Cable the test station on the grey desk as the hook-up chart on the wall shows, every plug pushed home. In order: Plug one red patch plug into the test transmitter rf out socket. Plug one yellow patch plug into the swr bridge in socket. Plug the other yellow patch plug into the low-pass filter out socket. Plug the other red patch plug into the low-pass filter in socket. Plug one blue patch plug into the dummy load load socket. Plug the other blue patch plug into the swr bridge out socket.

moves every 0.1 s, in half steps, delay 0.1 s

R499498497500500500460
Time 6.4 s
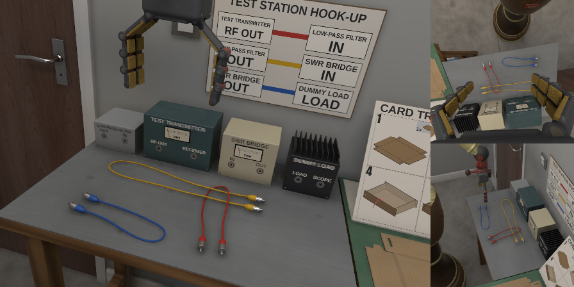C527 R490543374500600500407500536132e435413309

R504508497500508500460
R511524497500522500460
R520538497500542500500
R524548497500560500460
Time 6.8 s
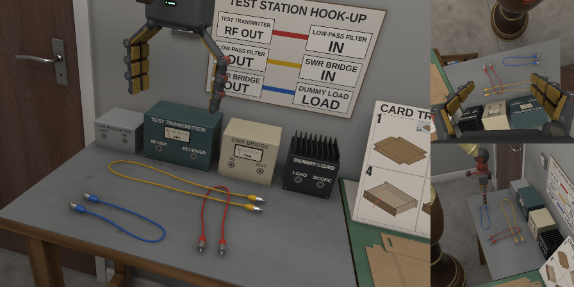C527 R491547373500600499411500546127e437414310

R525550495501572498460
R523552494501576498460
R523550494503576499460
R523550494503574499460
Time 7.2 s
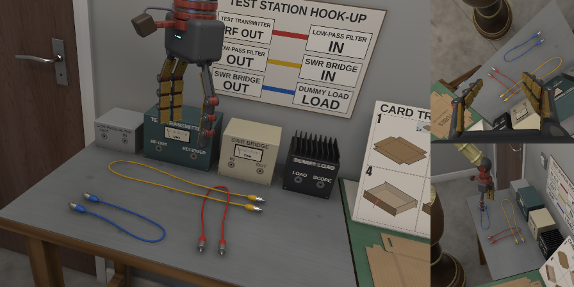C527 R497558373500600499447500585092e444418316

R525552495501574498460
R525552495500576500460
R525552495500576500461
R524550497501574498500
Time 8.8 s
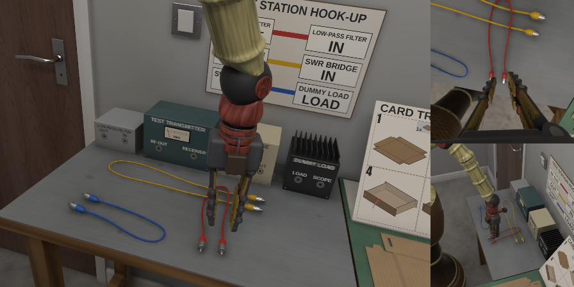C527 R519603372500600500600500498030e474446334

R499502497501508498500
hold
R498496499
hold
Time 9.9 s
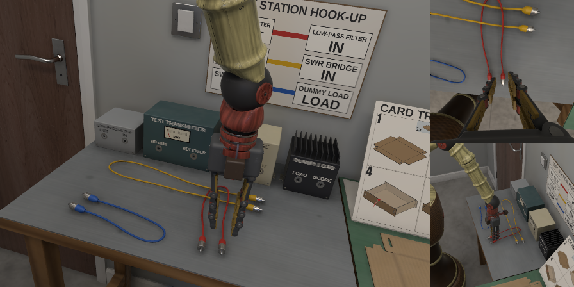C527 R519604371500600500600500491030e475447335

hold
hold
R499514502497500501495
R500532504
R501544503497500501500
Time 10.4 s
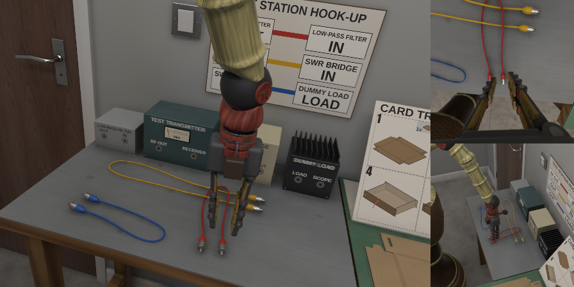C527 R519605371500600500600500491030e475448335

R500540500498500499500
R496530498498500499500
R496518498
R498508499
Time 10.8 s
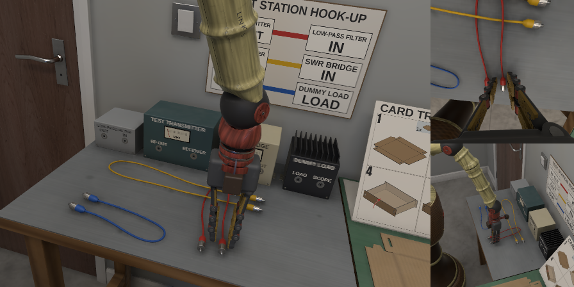C527 R520614372499600497600500491025e479455339

hold
hold
R496496498500500500475
hold
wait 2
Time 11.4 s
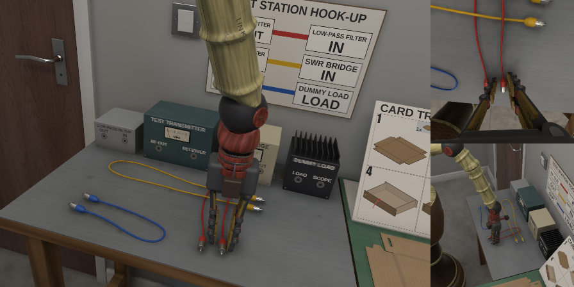C527 R519616372500600497600500491025e479456339

hold
hold
hold
hold
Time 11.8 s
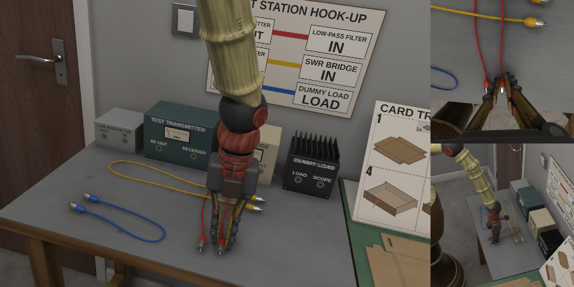C527 R519616372500600497600500491014e479456339

hold
hold
hold
hold
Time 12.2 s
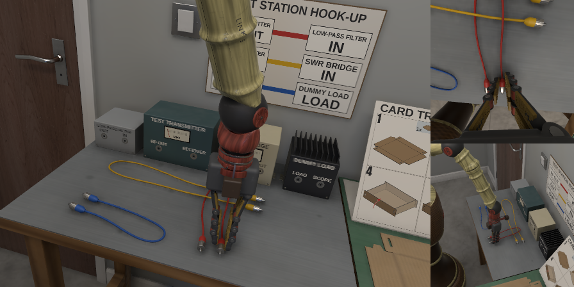C527 R519616372500600497600500491014e479456339

R494476503
R490458510500496500500
R481446524501480498500
R469452533500460500500
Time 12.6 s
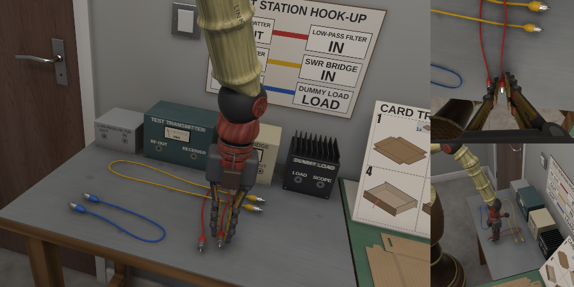C527 R518611374500600497600500494014e477453339

R460466545500442500500
R456482552499428502500
R454494552500422500500
R454496552502422501500
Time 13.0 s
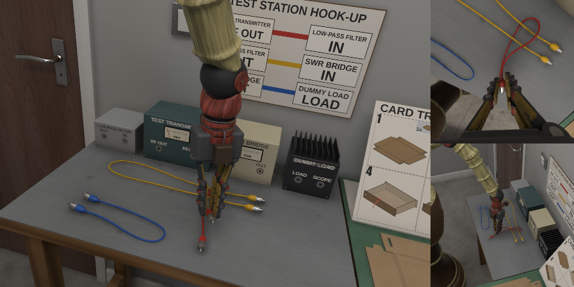C527 R510605383501600497593500538014e470449342

R452496551502422501500
R451496553502420501500
R451496553502420501500
R452496551502422501500
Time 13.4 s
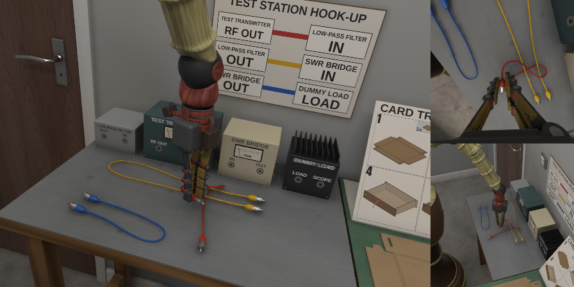C527 R500605395502600498557500582014e464449348

R454496552501422503500
R454498552501422503500
R454498552502422501500
R452498551502420501500
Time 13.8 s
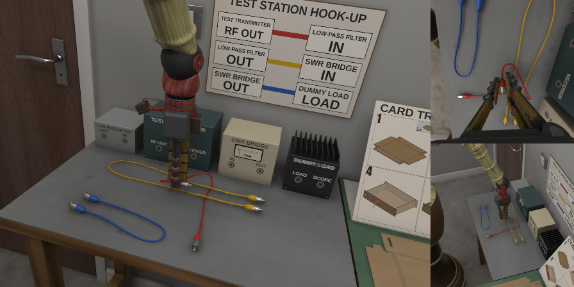C527 R491605406502600500503500600014e458450353

R452496551502420501500
R454494552499422502500
R455496551499422502500
R455498551499422502500
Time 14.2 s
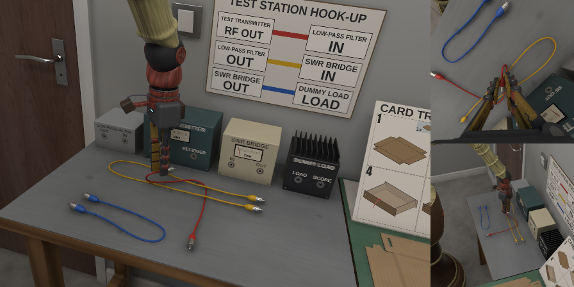C527 R481605417501600500448501585014e452452359

R456498553502420501500
R461500556502422501500
R473504554502430501500
R488506548499442502500
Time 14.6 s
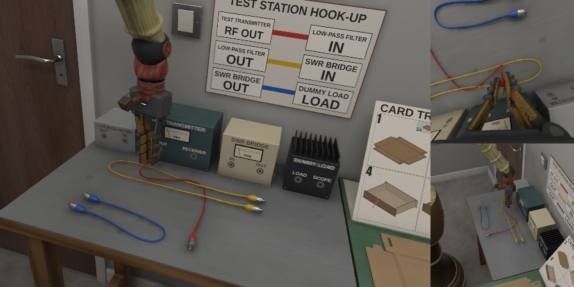C527 R472605429501600500410501544014e447455365

R497504530500462500500
R502500513502482501500
R503498499
hold
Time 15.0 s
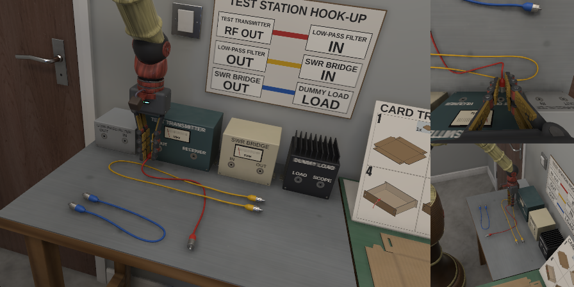C527 R471607435500600500402500521014e446459369

R501496498
hold
hold
hold
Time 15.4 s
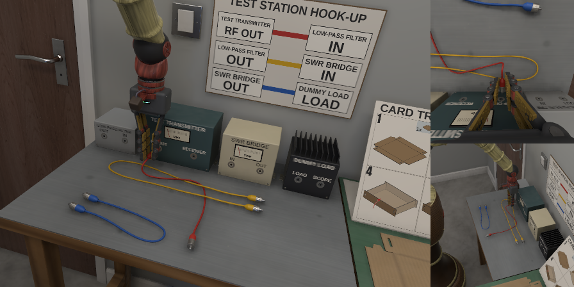C527 R471607435500600500402500521014e446460369

hold
hold
R502498496
R505498496
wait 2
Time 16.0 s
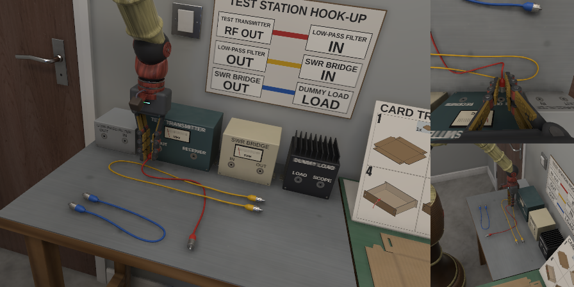C527 R471607435500600500402500521014e446460369

hold
R505494503500498500500
R510492507
R510492510500498500500
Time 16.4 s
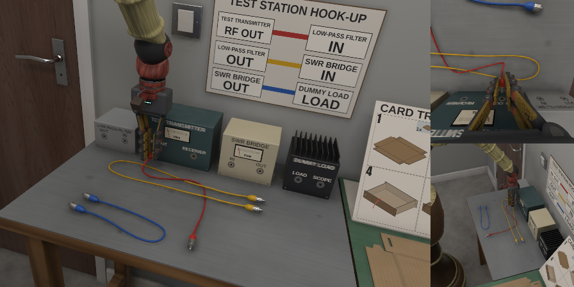C527 R472607436500600500402500520014e446460369

R508494511
R505496512
R504496514
R504496514
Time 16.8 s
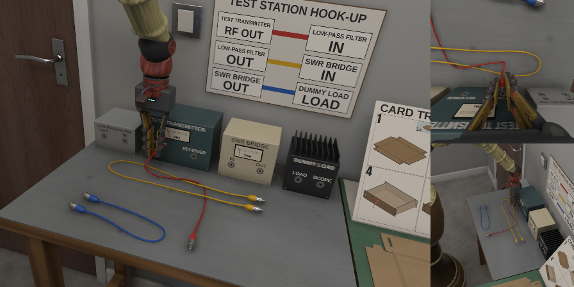C527 R473606439500600499402500520014e447461370

R505494516
R507492520
R510492519
R509492516
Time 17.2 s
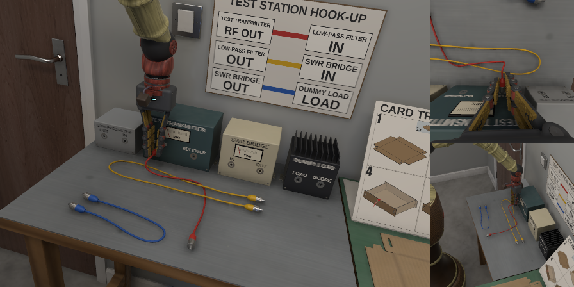C527 R473607440499600498402500519014e447464372

hold
R504492500
R502492492
R501490489
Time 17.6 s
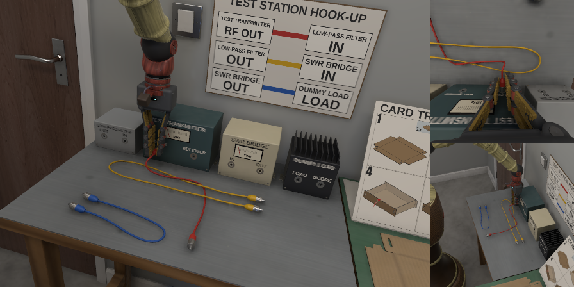C527 R473607441499600499402500519014e447464372

hold
hold
R503490490501500498516
hold
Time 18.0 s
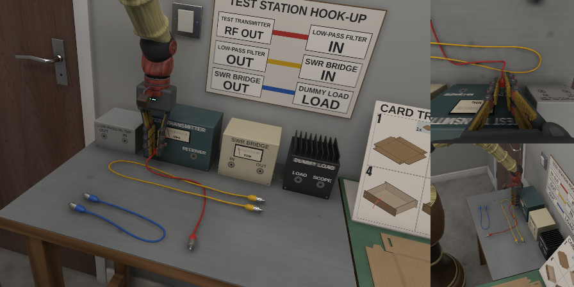C527 R473607441500600500402500519014e447462371

hold
R502492492500502500500
hold
hold
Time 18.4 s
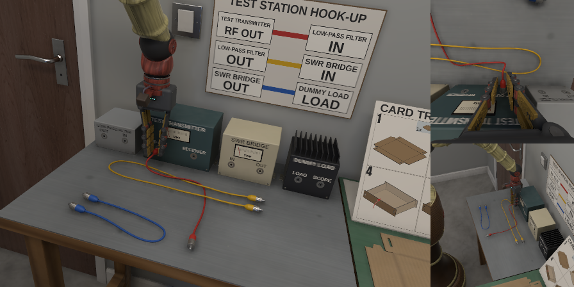C527 R474606440500600500402500520026e447462370

R500500500
hold
hold
hold
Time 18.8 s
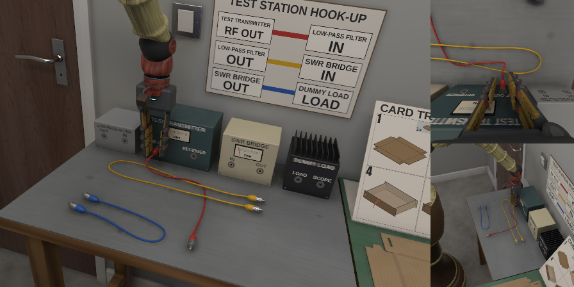C527 R474606440500600500402500520030e447462371

R500478496
R505460491
R524448477
R544454456499504502500
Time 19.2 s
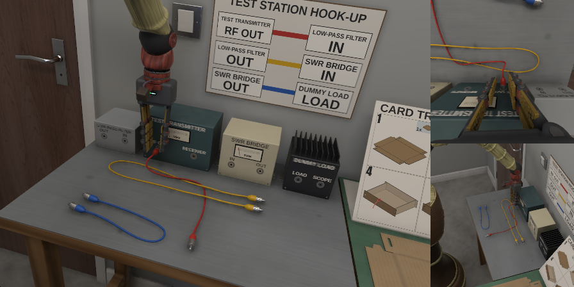C527 R474601439501600500402500520030e447459369

R564468448499516502500
R578482447500532500500
R585494455500550500500
R588496463500564500500
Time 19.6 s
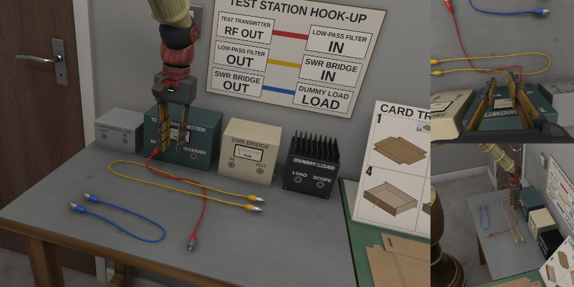C527 R488596429500600501406500535030e453454362

R587500465498570499500
R589498466498570499500
R590498464500570500500
R588498463500570500500
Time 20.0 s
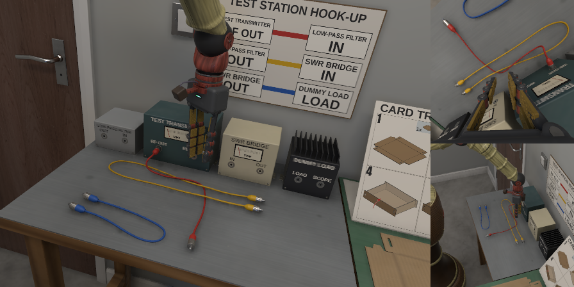C527 R507596423499600500435500576030e463455358

R587500465501570498500
R586504467499570497500
R585510468499570497500
R578518469498568499500
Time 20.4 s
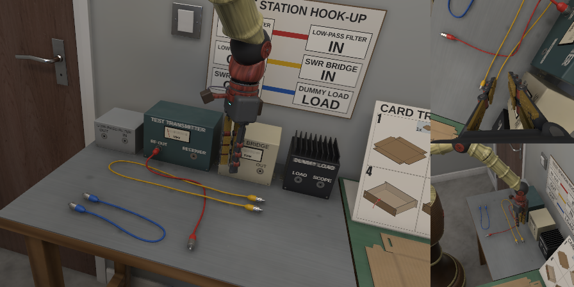C527 R526597416500600500482500598030e473459355

R559520475500564500500
R539516482501554498500
R518508492501534498500
R505500496499516497500
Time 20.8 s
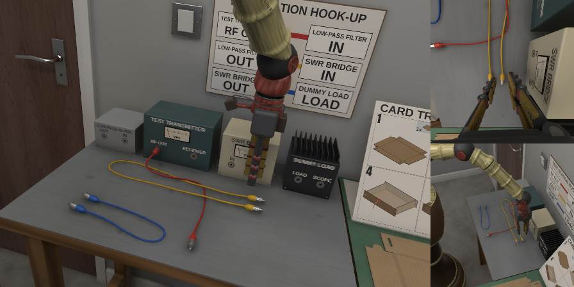C527 R538602411499600500524500597030e481465353

hold
R498498499
hold
hold
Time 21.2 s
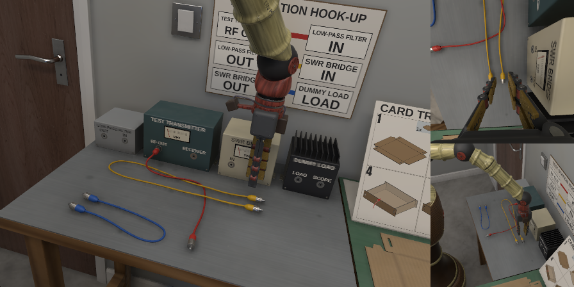C527 R539602411500600500528500596030e481466353

hold
hold
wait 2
R496496500
R493496501
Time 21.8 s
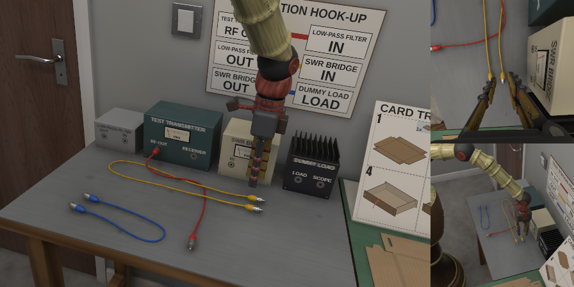C527 R539602411500600500528500596030e481466353

hold
hold
hold
R496516498501500498495
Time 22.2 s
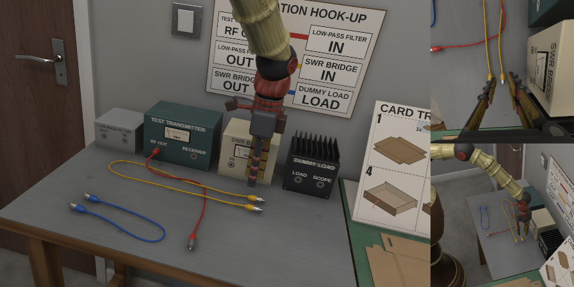C527 R538602411500600500528500596030e481466353

R496536500499500497500
R496552500499500497500
R497548501500500496500
R496538498
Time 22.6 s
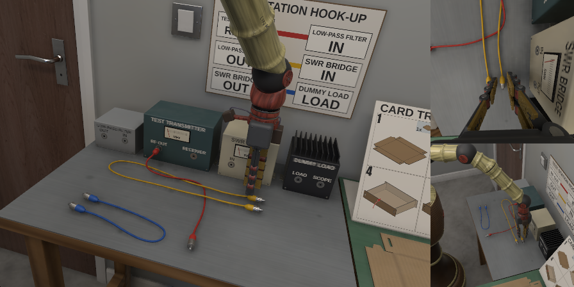C527 R538611412501600499528500596025e482471355

R496520498
R496506498
hold
R498496499
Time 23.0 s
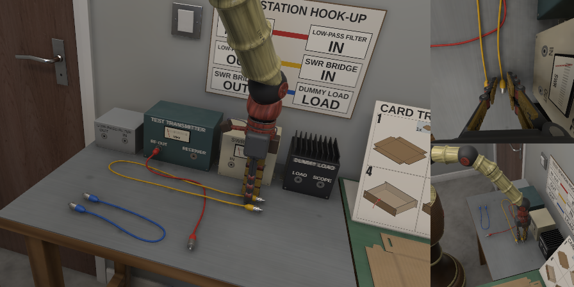C527 R538616412503600499528500596025e483474356

R498496499500500500476
hold
hold
hold
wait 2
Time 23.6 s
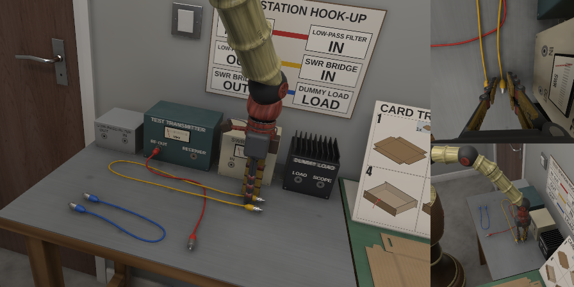C527 R538616412502600499528500596023e483474356

hold
hold
hold
hold
